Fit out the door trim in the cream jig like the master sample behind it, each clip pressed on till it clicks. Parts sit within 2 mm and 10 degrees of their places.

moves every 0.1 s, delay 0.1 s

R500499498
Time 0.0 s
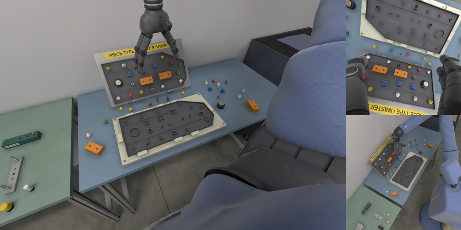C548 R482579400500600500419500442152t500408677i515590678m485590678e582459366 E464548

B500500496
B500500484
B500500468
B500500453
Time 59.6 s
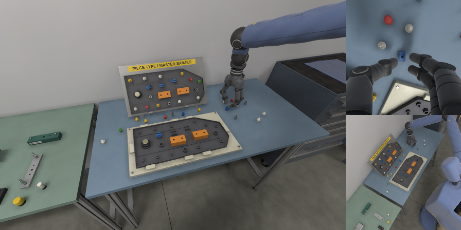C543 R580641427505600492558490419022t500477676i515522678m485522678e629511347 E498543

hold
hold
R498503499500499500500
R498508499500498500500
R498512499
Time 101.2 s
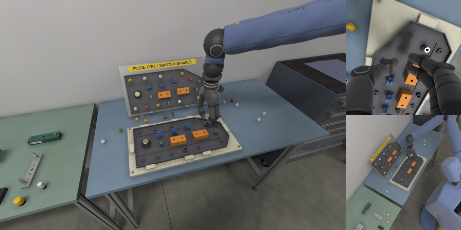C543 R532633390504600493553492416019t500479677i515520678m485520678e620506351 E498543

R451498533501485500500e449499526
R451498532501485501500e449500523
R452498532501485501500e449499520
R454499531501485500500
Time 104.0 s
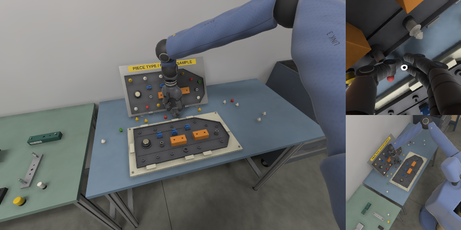C543 R497648415507600497590492457003t500487677i515509678m485517678e577512369 E498543

R499492499
R499486499m500494498
R499482499
R499482499e500491497
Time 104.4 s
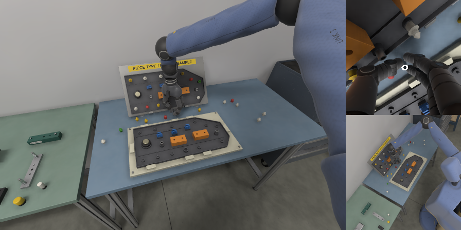C543 R497643415507600497590492457002t500488677i515509677m485517679e577510368 E498543

R499485498e499491497
hold
R498496499
hold
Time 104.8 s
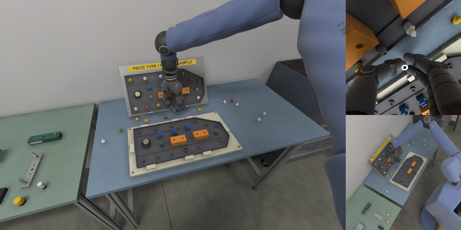C543 R497640415507600497590492457002t500488677i515509677m485517679e577507367 E498543

hold
R500493498500499500500
R500486496
R501478489500498500500
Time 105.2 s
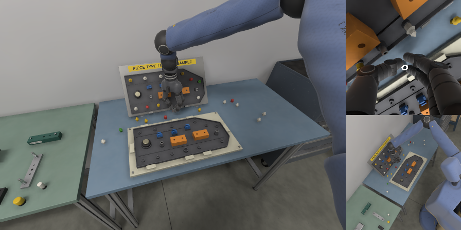C543 R497638415507600497590492458002t500488677i515509677m485517679e577506367 E498543

R503475480499497500500
R506481469499497499500
R508490460499498499500
R508497452499498499500e520494493
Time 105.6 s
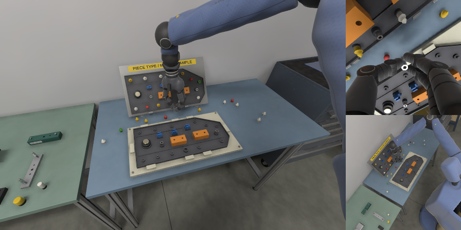C543 R499630403508600497592491461002t500488677i515509677m485517679e584499363 E498543

R509499449499498500500e520494492
R510499447499497499500
R511499444499497499500
R511499444499497499500
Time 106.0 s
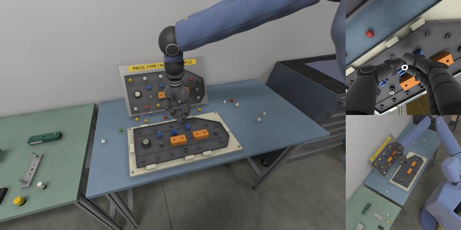C543 R503630385509600497593491464002t500488677i515509677m485517679e590497360 E498543

R510500446498498500500e517499494
R509500451498498500500
R508499455498497499500
R507500462
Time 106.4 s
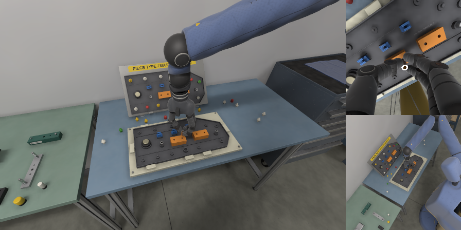C543 R508630364509600497594491468002t500488677i515509677m485517679e597495357 E498543

R505503470499498499500
R503511481499497499500e500507503
R501518490499497499500e497512507
R500517496498498499500e498513507
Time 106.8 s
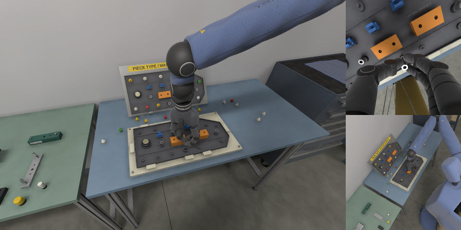C543 R510634353510599496595489472002t500488677i515509677m485517679e597497358 E498543

R499512498499499500500e500510505
R499507498
R499504498
hold
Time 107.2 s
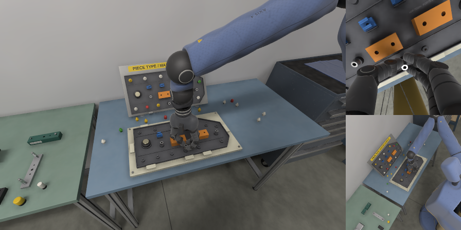C543 R510639353510599495596489473002t500488677i515509677m485517679e596500360 E498543

hold
Rt500503499m500493497
hold
hold
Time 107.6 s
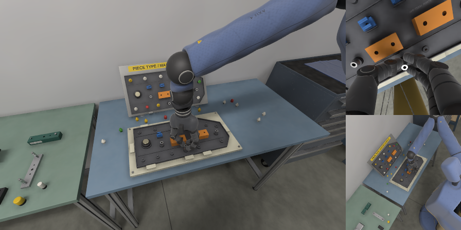C543 R510639353510599495596489473002t500488677i515509677m485517678e596500360 E498543

R500500500
hold
R500500499
R500501499
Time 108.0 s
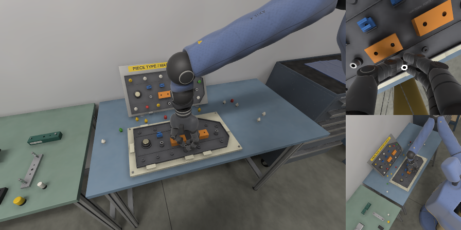C543 R510639353510599495596489473002t500488677i515509677m485516678e597500360 E498543

R499502499
R499502499
R499502499
R499502499
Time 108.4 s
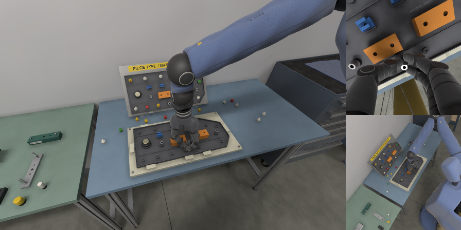C543 R510640353510599495596489473002t500488677i515509677m485516678e597501360 E498543

hold
hold
hold
R499502499
R499504499t500503499m500496499
